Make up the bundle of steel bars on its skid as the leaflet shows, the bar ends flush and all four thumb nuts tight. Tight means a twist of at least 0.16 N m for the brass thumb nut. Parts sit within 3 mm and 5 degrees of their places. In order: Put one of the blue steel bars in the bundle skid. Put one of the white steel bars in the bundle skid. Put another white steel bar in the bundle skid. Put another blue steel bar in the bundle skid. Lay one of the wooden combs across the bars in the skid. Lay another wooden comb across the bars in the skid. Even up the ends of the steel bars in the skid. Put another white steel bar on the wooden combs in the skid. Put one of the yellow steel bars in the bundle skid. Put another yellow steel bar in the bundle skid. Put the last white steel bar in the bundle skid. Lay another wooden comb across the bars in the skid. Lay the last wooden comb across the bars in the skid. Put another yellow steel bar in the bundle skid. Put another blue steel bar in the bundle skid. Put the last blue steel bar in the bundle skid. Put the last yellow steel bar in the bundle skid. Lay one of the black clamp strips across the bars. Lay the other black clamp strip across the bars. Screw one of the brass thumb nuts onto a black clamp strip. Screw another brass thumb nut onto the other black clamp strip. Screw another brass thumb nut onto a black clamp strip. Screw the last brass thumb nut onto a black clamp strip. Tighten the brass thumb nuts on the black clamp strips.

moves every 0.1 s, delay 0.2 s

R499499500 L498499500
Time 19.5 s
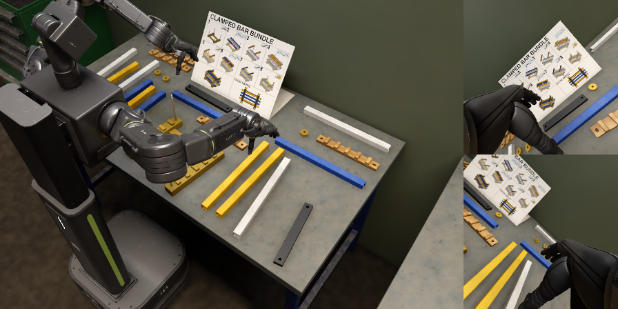C548 R516743478500600500561500579081t513490603i518589604m503590605r489590602l476588586e458675404 L454734567500600500439500421081t513510603i518411604m503410605r489410602l476412586e374664579

hold
Li501500500r500509501l500502501
R498499500 Lm501500500r500536496l502520506
Li502500500m502500500r502553473l505545497
Lr502543457l506551473
Lr502519463l503531461
Ll502509469
Ll500500489
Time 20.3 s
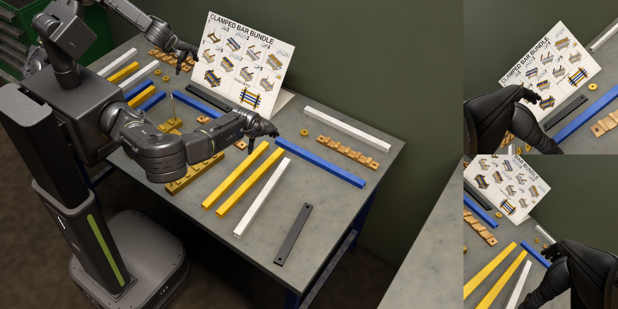C548 R516743479500600500561500579081t513490603i518589604m503590605r489590602l476588586e458675404 L453734567500600500439500421081t513510603i520411604m505410605r491467568l482466572e374664579

Lr500499496l501500496
Lr500500498
Ri501500500r500491501l500498501
Rm501500500r500464495l502480506 Lr500499499
Ri502500500m502500500r502447472l505455497 Lr500499499
Rr502458456l506449473 Ll500499500
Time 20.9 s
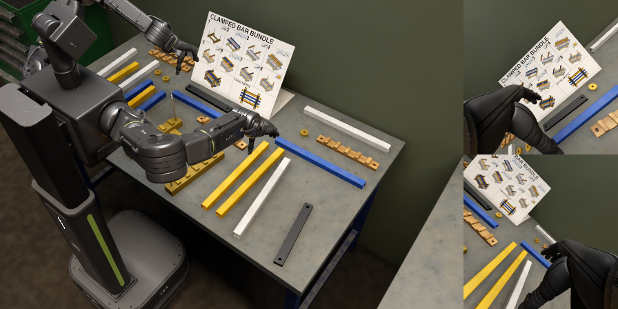C548 R516743479500600500561500579081t513490603i518589604m503590605r489583603l477586587e458675404 L453734567500600500439500421081t513511603i520411604m505410605r492467557l482468551e374664579

Rr502482464l503469461
Rl502491469
Rl500500489
Rr500500496l501500496
R499496500r500500498 L499497500
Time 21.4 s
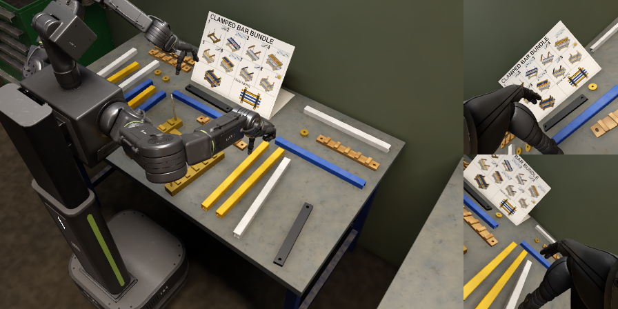C548 R516743479500600500561500579081t513489603i520589604m505590605r491533559l482532553e458675404 L453734567500600500439500421081t513511603i520411604m505410605r492466556l482467550e374664579

R499489500r500500498e500491500 L499490500e501491500
R499480499e500482500 L499481500e501482500
R498474499e501475500 L498474499e501475500
R498475499l500501500e502474500 L498475499e502474500
R498480500e502479501 L498481499e502480500
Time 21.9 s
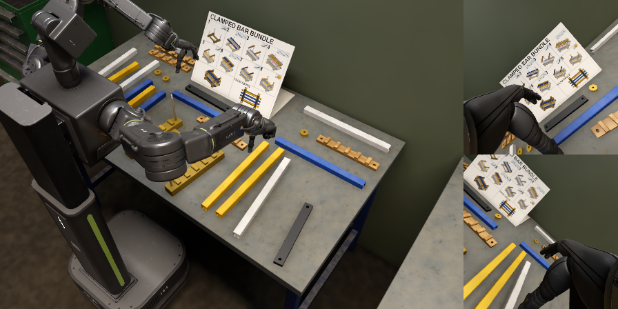C548 R516738478500600500561500579081t513489603i520589604m505590605r492533556l483532550e458670404 L454730567500600500439500421081t513511603i520411604m505410605r492466556l482467550e374659579

L499490500
hold
hold
hold
hold
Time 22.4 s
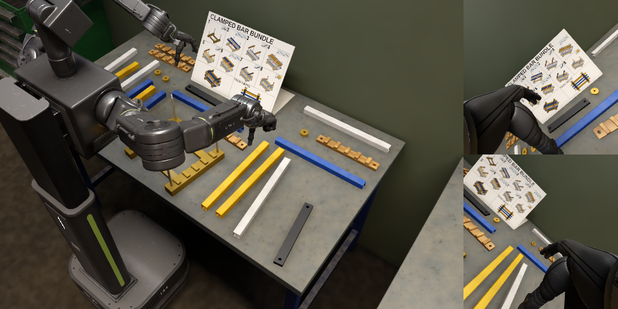C548 R516733478500600500561500579081t513489603i520589604m505590605r492533556l482533550e458665405 L454724567500600500439500421081t513511603i520411604m505410605r492466556l482467550e374654579

hold
R508507503t500504501i500494501m500496500 L488505507500504500500t500496501i500506501m500504500
R519517508t500509501i500488501m500491500 L477511515500509500500t500491501i500512501m500509500
R532529514t500511501i500486501m500488500 L461520526500516500500t500489501i500514501m500512500
R542537518t500513500i500489500m500488500 L451526535500521500500t500487500i500511500m500512500e441516535
R549543521t500512500i500489500m500488500 L443531539500524500500t500488500i500511500m500512500e429523535
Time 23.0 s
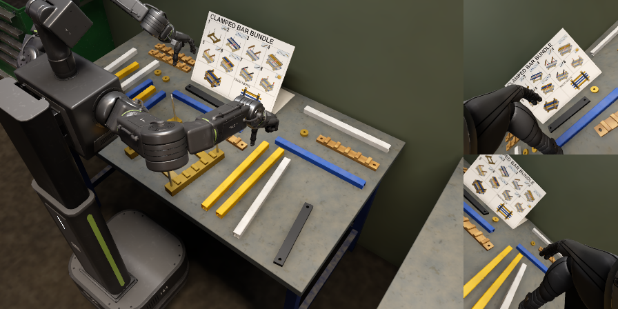C548 R521736480499600500561500579073t513496604i520579606m505583605r492533556l482533550e465668407 L449726570500600500434500425073t513504604i520421606m505417605r492466556l482467550e367656585

R552546521t500512500i500489500m500488500 L440532540500525500500t500488500i500511500m500512500
R554548521t500507500i500498500 L439533539499525500500t500493500i500502500e416549529
R554548520500500498500t500507500i500499500m500498500r500500499l500500499 L439532540499525500500t500493500i500501500m500502500r500500499l500500499e413559521
R554548521t500501500i500497500m500498500 L439533541500525500500t499500500i500503500m500502500e415562509
R554547521t500503500m500496500 L439533542500525500500t500497500m500504500e421557496
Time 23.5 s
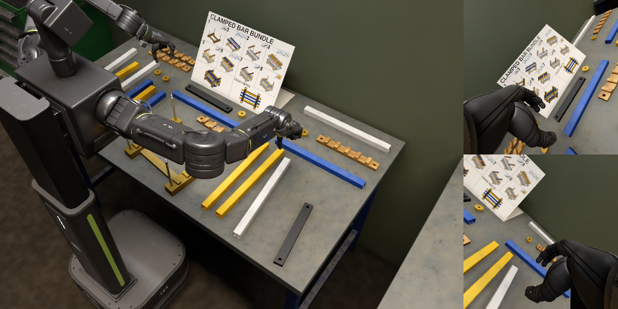C548 R543755489498600500561501579041t513512605i520566606m505566605r492533556l482533550e485692417 L425740587500600500411500454041t513488605i520434606m505434605r492466556l482467550e332673599

R552546520t500505499i500497499m500496499 L439533542501525500500t500494499i500503499m500504499e431551487
R547543518t500501500i500499500m500498500l500500501 L439533541501525500500t500499500i500501500m500502500e442544482
R537535516t500504500i500497500m500498500l500500501 L439533542501526500500t500497500i500503500m500502500
R526525512t501510498i500494499m500495499r500501498l500500498 L438533542501526500500t501491498i500506499m500505499r500500498l500500499
R515514507t500499500i500501500m500499500r500501500l501500500 L439533542501526500500t500500501i500499500m500500501r500500501l500500501
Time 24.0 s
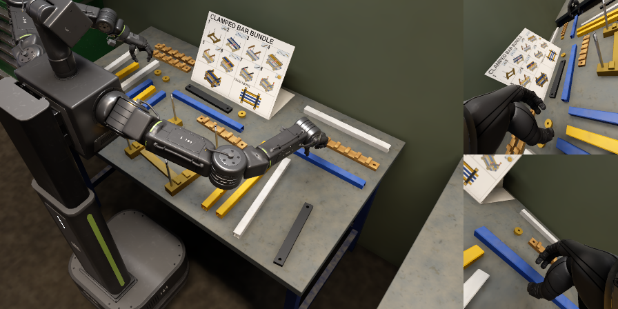C548 R566775497499600501561500579033t513516604i520562605m505563605r492533555l482533550e493722438 L399755606501600500401501490033t513483604i520438605m505438605r492466555l482467550e302694594

Rt500496500i500503500m500502500r500500501 L439532541501526500500t500503500i500497500m500498500r500500501
Rm500503501l500500501 L440532540500526500500
Ri500501500 L441532540500526500500t500502500i500499500m500499500
L444531539501525500500e516506512
L448528536501524500500e522508513
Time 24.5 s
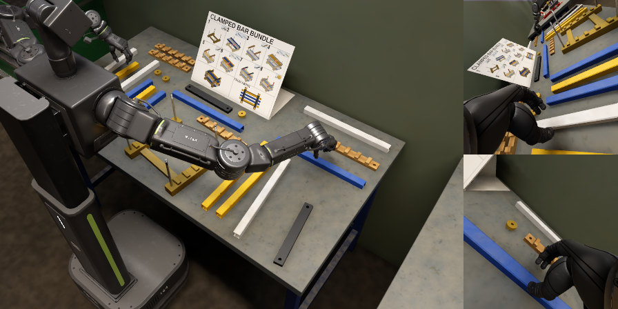C548 R571780500500600500561500579033t513517604i520562605m505562605r492534556l482533550e494725445 L373770624501600499404501528033t513483604i520438605m505438605r492466555l482467550e296702591

L458522529501519501500e522507513
L469516521501515501500
L482509512
hold
L498501500
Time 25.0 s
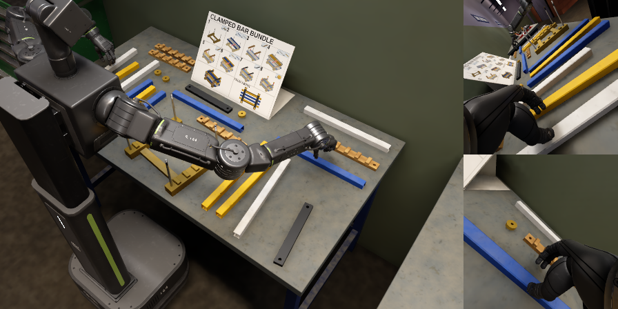C548 R571780500500600500561500579034t513516604i520562605m505563605r492534556l482533550e494725445 L353780638502600499416502555033t513483605i520438605m505438605r492466556l482467550e304705595

hold
hold
hold
hold
hold
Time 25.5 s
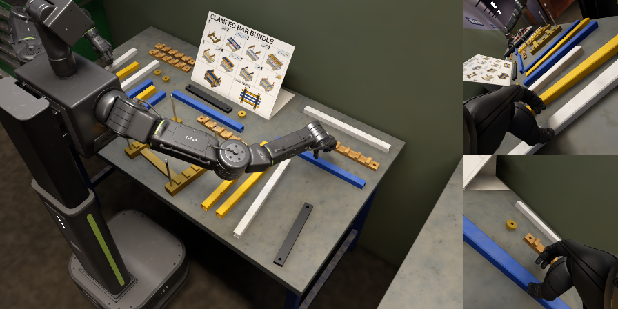C548 R571780500500600500561500579034t513516604i520562605m505563605r492534556l482533550e494725445 L352781639501600500417500556033t513483605i520438605m505438605r492466556l482467550e304705595

R498499499
hold
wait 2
R499506499 L499500498
R499513499 L498502498500501501500
R499519499 L498507498
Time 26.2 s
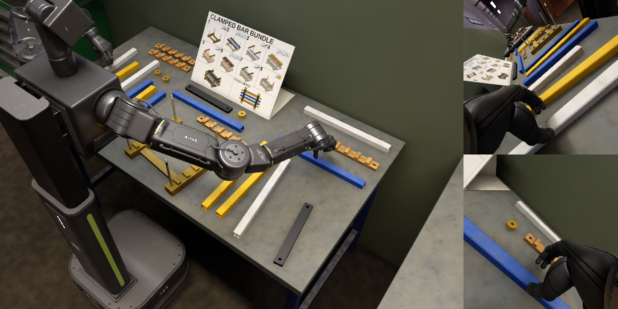C548 R571781500500600500561500579034t513516604i520562605m505563605r492534556l482533550e494725445 L352781639500600500417500556033t513483605i520438605m505438605r492466556l482467550e304705595

R500520500 L499513498
R500516500 L500517499
R499511500t500502501i500498500m500497500 L499518499
R499506499t500508501i500492500m500491500 L499514499
Rt500505500i500495500m500496500 L499509499t500497500i500502500m500503500
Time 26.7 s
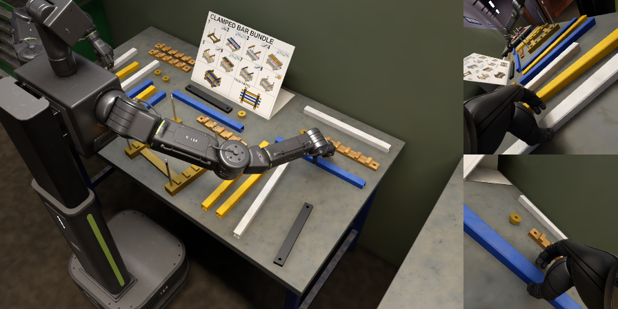C548 R571788500500600500561500579033t513516604i520562605m505562605r492534556l482533550e494729448 L352787638499600500418500557033t513483605i520438605m505438605r492466556l482467550e306708596

R499501499t500507499i500496500m500496499r500500499l500500499 L499505499t500491500i500508500m500509500
R499500499t501512496i499494498m500494497r500500497l500500498 Lt500496500i500505500m500504500
Rt501519494i499491497m500490496l501500498 L500501499t500494499i500502500m500502499r500500499l500500499
R497498500r500500497l501501498 Lt501489497i499503499m500504498r500500498l500500498
R490490505i499491498l501501498 Lt502483494i499507498m500507497r500500497l501500498
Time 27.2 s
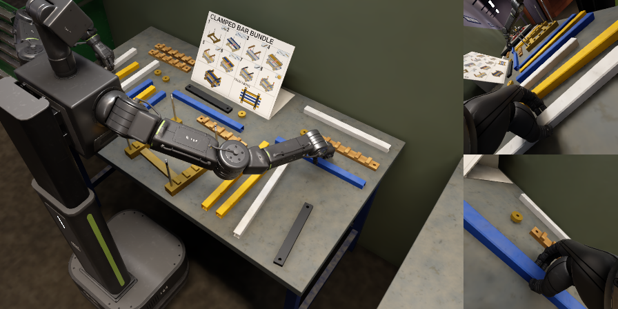C548 R571789500500600500561500579020t513524604i520556605m506557605r492534553l482533548e494729448 L352789638500600500418500557023t513478605i520442605m505442605r492466555l482467550e307709597

R479481511r500500498 L500498499l501500498
R463473520r500500498l500500498 L501488498500499500500t501483494i499509497m499509497r500500498l501500498
R448468528500499500500 L504477496500497500500t501483495i499509498r500500498
R438467533r500500498l500500498 L513469492500492499500r500500498l500500498
R434466536500498501500e499480482 L522468487500488499500r500500498
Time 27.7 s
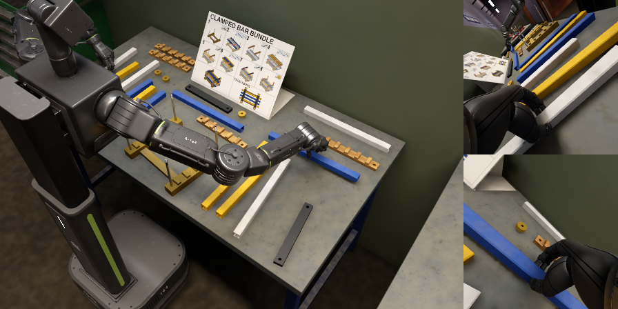C548 R561782506501600500561500579020t512523604i520556605m506556605r492534550l482534545e493724438 L353786638499600500417499556020t513476604i520443605m505443605r492466552l482467547e306707596

R433467536e501484491 L534474481500482500500
R434467537501498501500t503518494m499491497r500501498l500501499 L543482476500478500500r500500498l500499498
R434467537 L547489474500476500500e494491497
R435467537 L545493475500477499500e498492500
R434466537500499501500 L537494479500481498500r500499499l500499499e502494503
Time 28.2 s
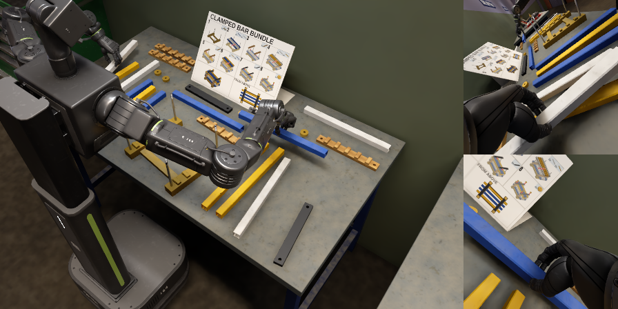C548 R535770521501600499559500580020t513523604i520556605m505556605r492534548l482535544e492718433 L365777631498600500407498536020t513476604i520443605m505443605r492467549l482466545e300704593

R434467537500498501500 L527495483500486498500e502497502
R434466537t501517494i499491497r500501499l500500499e507515535 L516496490500492498500e503497502
R434466537e510505542 L507497495500496499500
R434466537501499500500e512493549 Lr500499499l500500499
R434466537501498500500e514475554
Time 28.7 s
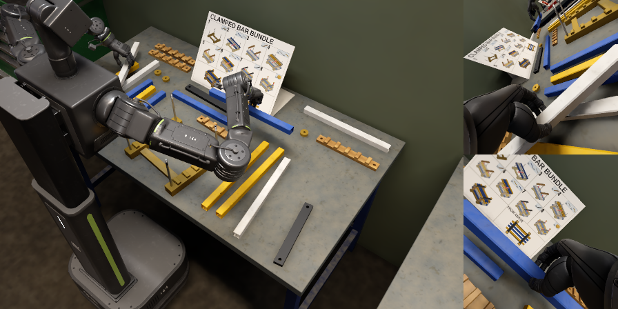C548 R504755539500600500558500581020t514523604i520556605m505556605r492535547l482535543e495722445 L379776624500600500401500513020t513476604i520443605m505443605r492466548l482465543e300701593

R437467536e514456555
R442470532500498500500e510444555
R454475525e505447546
R466481517e501461535
R481487509e498478521
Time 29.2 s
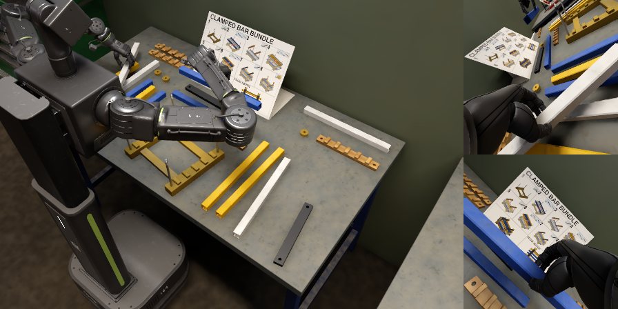C548 R478743555500600500556500583020t514523604i520556605m505556605r492535547l482535543e500706468 L379776624500600500401500513020t513476604i520443605m505443605r492465547l482465543e300701593

Re499489509
hold
Rt500517495r499501500
hold
R499498499
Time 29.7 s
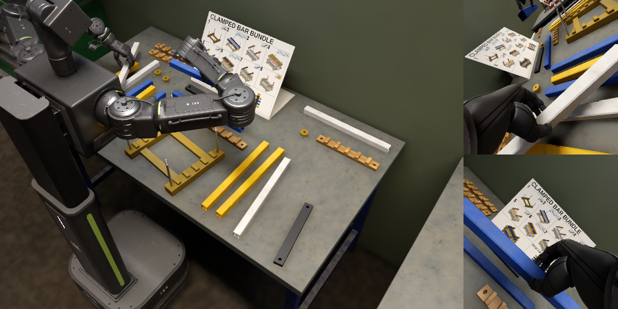C548 R473740558500600500556500583020t514523604i520556605m505556605r492535547l482535543e500700472 L379776624500600500401500513020t513476604i520443605m505443605r492465547l482465543e300701593

hold
L499498498
L499497497
hold
hold
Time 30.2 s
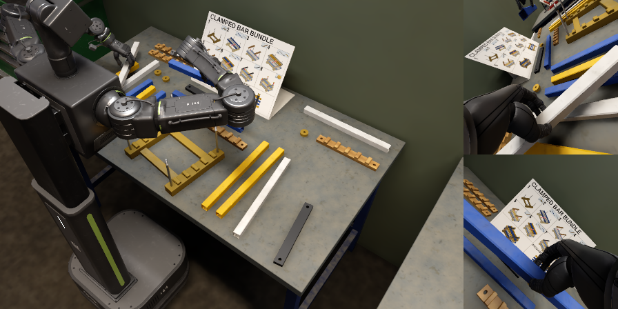C548 R473740558500600500556500583020t513523604i520556605m505556605r491536547l481535543e500700473 L379776624500600500401500513020t513476604i520443605m505443605r492465547l482465543e300701593

Lt500483494i499509497m500508497r499499500
hold
hold
B497499499
B489496495
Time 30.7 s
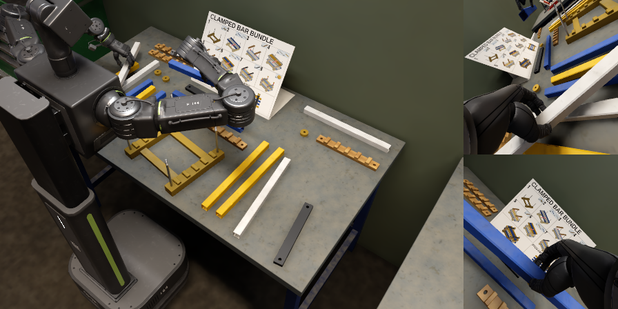C548 R473740558500600500556500583020t513523604i520556605m505556605r491536547l481535543e500700473 L379776624500600500401500513020t511476604i519444605m505443605r491464547l481465543e299701593

B478492490
B467488485
B457484481
B449482477
B443480475
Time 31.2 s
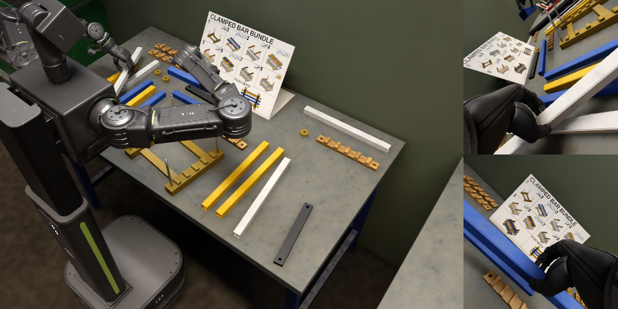C548 R472740540500600500559500580020t513523604i520556605m505556605r491536547l481535543e495700453 L380776610500600500401500517020t511476604i519444605m505443605r491464547l481465543e299701582

B440479473
Lt503483495 B439478473
B440479473
B444480475
B450482477
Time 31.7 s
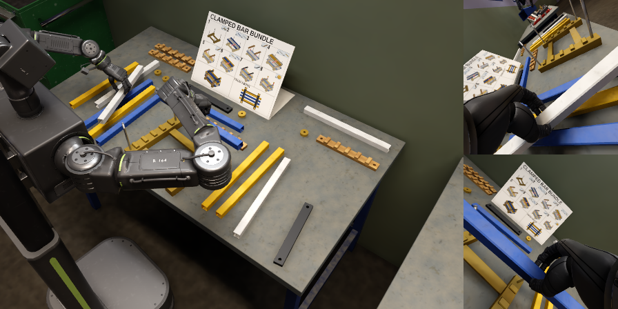C548 R465740497500600500567500574020t513523604i520556605m505556605r491536547l481535543e480700409 L381776576500600500404500527020t512476604i519444605m505443605r491464547l481465543e298701557

B457485481
B467489485
B479492490
B490496496
hold
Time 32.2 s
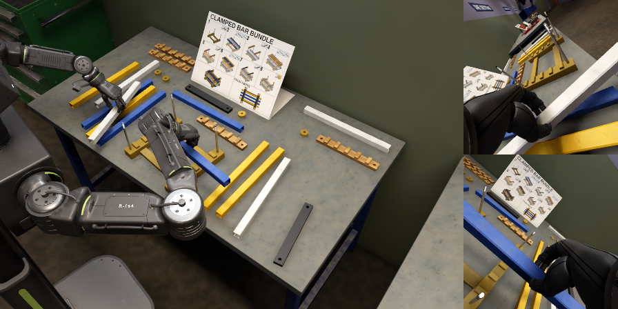C548 R459740470500600500572500570020t513523604i520556605m505556605r491536547l481535543e468700382 L380775554500600500406500533020t512476604i519443605m505443605r491464547l481465543e297701541

hold
hold
hold
hold
hold
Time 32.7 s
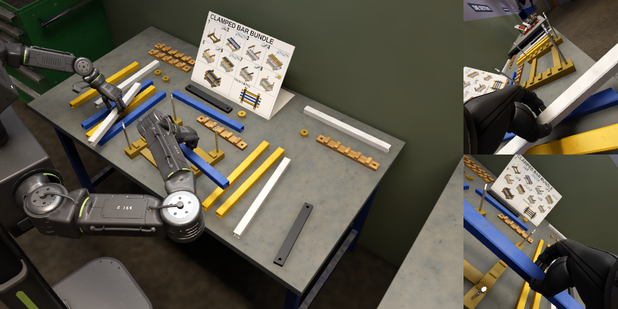C548 R459741470500600500572500570020t513523604i520556605m505556605r491536547l481535543e468700381 L380776554500600500406500533020t512476604i519443605m505443605r491464547l481465543e296701540

hold
R500499499
hold
hold
R492503505e501498509
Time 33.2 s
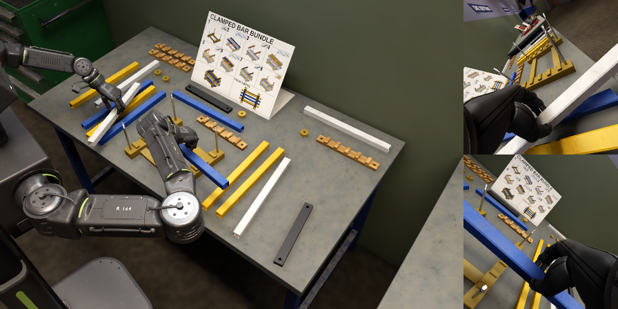C548 R459740470500600500572500570020t513523604i520556605m505556605r491536547l481535543e468700381 L380776554500600500406500533020t512476604i519443605m505443605r491464547l481465543e296701540

R484510513e501495521
R474519524501500499500e500488536
R466527530502500498500e498484546
R462534534504500496500e494484556
R460539534505499495500e489487562
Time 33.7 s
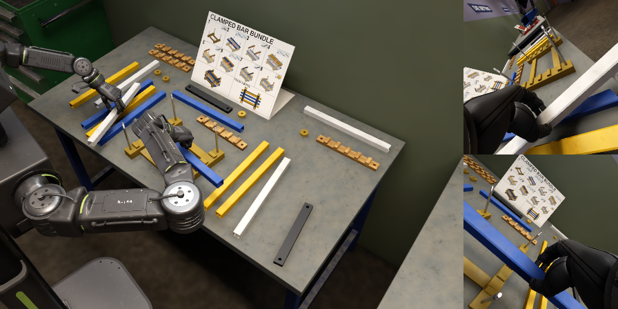C548 R452747477501600501572499570020t513523604i520556605m505556605r491536547l481535543e468697392 L380776554500600500406500533020t512476604i519443605m505443605r491464547l481465543e296701540

R461543533507499494500e483491566
R462545531508499493500e476495569
R465543529508500492500e471499568
R468538526508500492500e471512558
R474530520508500493500t502518494m500492497e476519543
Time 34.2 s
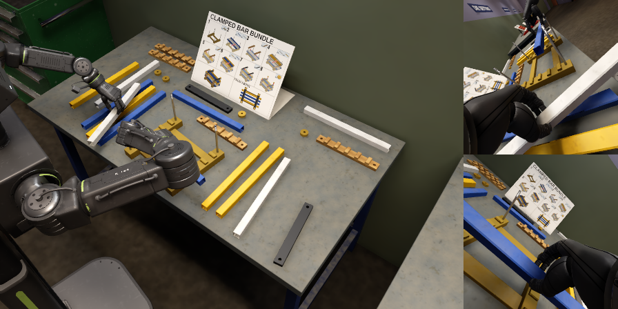C548 R437764491509599509571488570020t513523604i520556605m505556605r491536547l481535543e463693414 L380776554500600500406500533020t512476604i519443605m505443605r491464547l481465543e296701540

R480522514507499495500e483520528
R489511507
R495505502
hold
hold
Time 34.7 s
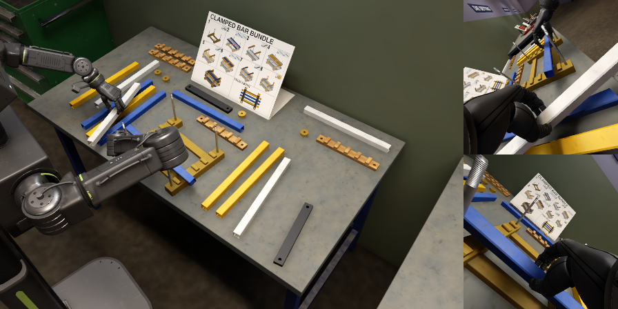C548 R428776500517597517569476568020t513523604i520556605m506556605r491536547l481535543e453699433 L380776554500600500406500533020t512476604i519443605m505443605r491464547l481465543e296700540

hold
hold
hold
R500498497
R501498497
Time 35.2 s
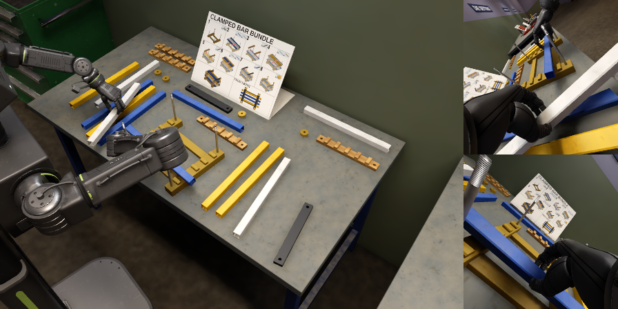C548 R428776500517597518569476568020t513523604i520556605m506556605r491536547l481535543e453700433 L380776554500600500406500533020t512476604i519443605m505443605r491464547l481465543e296700540

R501498497500500499500
hold
hold
hold
R498499499501501498500
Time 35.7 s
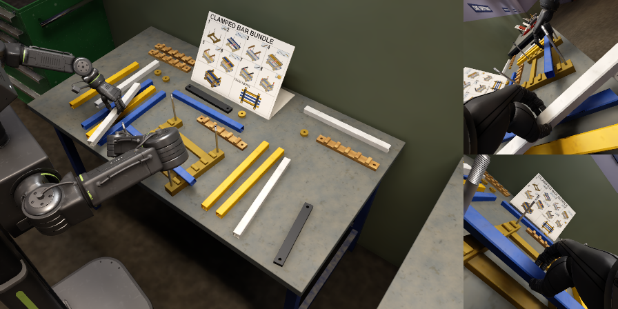C548 R429776499518597517569475568020t513523604i520556605m506556605r491536547l481535543e453700433 L380776554500600500406500533020t512476604i519443605m505443605r491464547l481465543e296700540

R497500500501501496500e491499511
R497504499503501495500e487493516
R498508498503501495500e486492517
R499509498503500497500e487497514
R499508497e493500508
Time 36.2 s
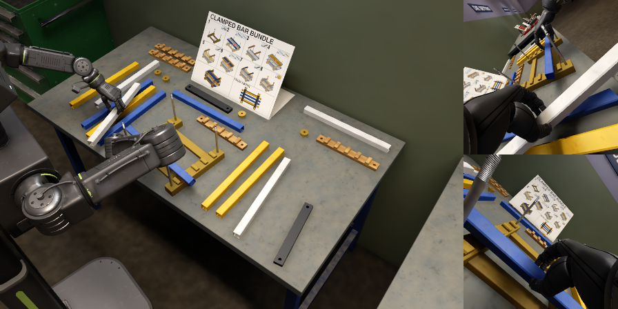C548 R428778500523595519568470567020t513523604i520556605m506556605r491536547l481535543e450698437 L380776554500600500406500533020t512476604i519443605m505443605r491464547l481465543e296700540

R498504496e495500505
R497501495e495497505
R497500495498500502500e496497503
R498499497494500505500e500495499
R501500500489500510500
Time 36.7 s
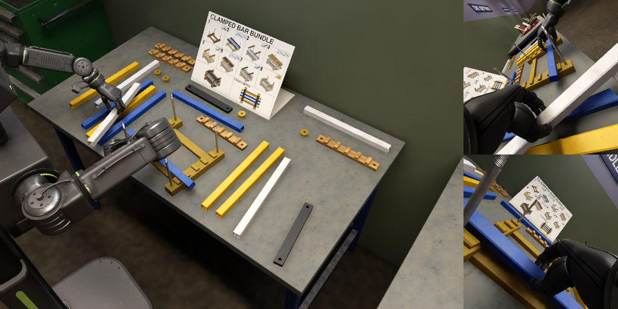C548 R427781499523595520568469567020t513523604i520556605m506556605r491536547l481535543e448697440 L380776554500600500406500533020t512476604i519443605m505443605r491464547l481465543e296701540

R503501502485500515500
R505501503486500515500t503516495e511500487
R505502504490500511500t502512496i499492498m499493497e510506489
R503501502494500507500t500504499i500497499m500497499
Rt500499500i500501500m500501500
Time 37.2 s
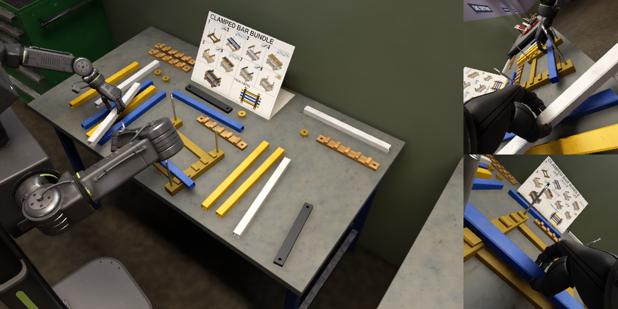C548 R428782500507600503571493570020t513524604i520557605m506557605r491536547l481535543e451696436 L380776554500600500406500533020t512476604i519443605m505443605r491464547l481465543e296701540

Rt500499500i500502500
R500500499t500499500i500502500m500502500
Rt500498500i500502500m500502500
Ri500501500m500502500
Lt501482494m500507498
R501497498t500497500i500502500m500503500r500500501l500500501 L501495498
R503488497501501500500t500497500m500502500r500499503l500499503 L504486495500498500500
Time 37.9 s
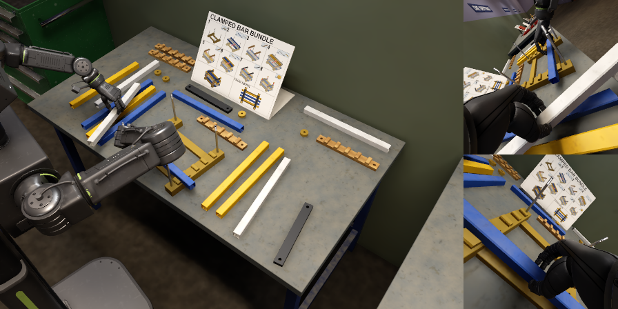C548 R429782500504600500571497570027t513520604i520559605m506560605r491536547l481535543e451697435 L380776554500600500406500533020t512476604i519443605m505443605r491464547l481465543e296701540

R508478495501503500500t500497500l501498505 L508473492500495500500
R520475490501508500500r500498505l501499503 L513456487500492500500
R534480484500514500500i500501500r500500503e511486482 L517442483500490500500
R551490478500521501500r500500503l500500501e514492477 L521434480501488500500
R564498473501527501500l500500501e516498473 L523432479501487500500
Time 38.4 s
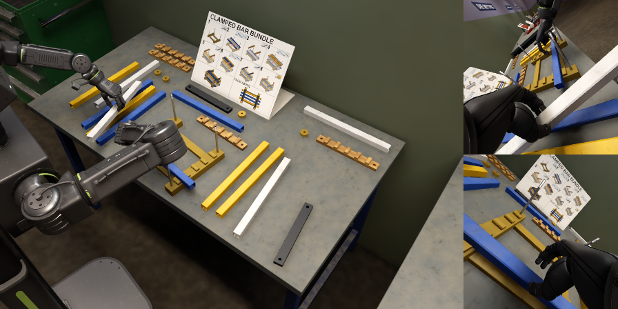C548 R433776499504600501575497566032t513517604i520561605m506562605r491534551l482533547e455692430 L383766551500600500404500527020t511476604i519443605m505443606r491464547l481465543e294698539

R572503470501530501500r500500502l500500501e517504470 L526440477500485499500
R574505469501531501500l500500501e515507472 L530451474500483499500
R574506468500531501500l500500501e513508474 L536469468501479498500
R574506468500531500500r500500501l500500501e510509479 L542484463502476498500t503483494m499509497
R574506468500531500500l501500501e508510482 L546498458502473497500
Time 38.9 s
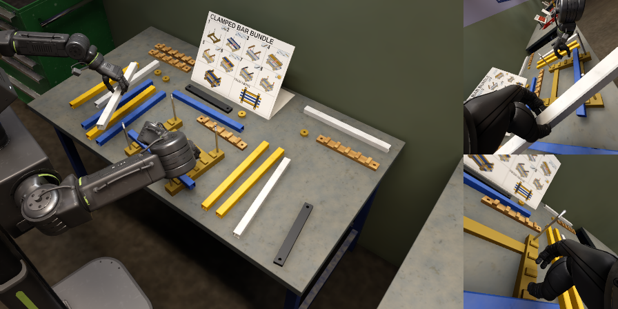C548 R458775488502600501594498534033t513517604i520562605m506562605r491535554l482533548e460692419 L393742543500600500400500508020t511476604i520443605m505443606r491464547l481465543e296691539

R574506468500531500500r500499501e506512486 L549505456502471495500
R575506469500531500500e504515490 L550509455503471493500
R574506469500530500500e502517497 L549511456504472491500
R571506470500529500500e500519504 L543517460504475491500
R565505472500527500500 L537527465504479491500
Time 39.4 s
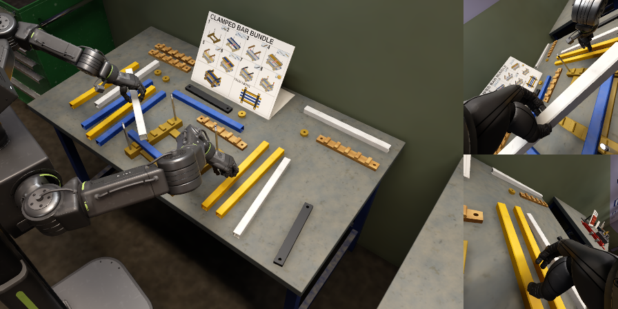C548 R494779473500600500599500483033t513517604i520562605m506562605r491534555l482533549e464698411 L415741525504600506407506464020t512476604i519443605m504443605r491464547l481465543e327680542

R552503478500522500500 L529542472503483492500e568526488
R538502484500517499500 L524556476503485493500e561537488
R521501491500510499500 L520562480503487493500e555545485
R508500496 L517561482503489494500e547548483
L513549486502492495500e535540484
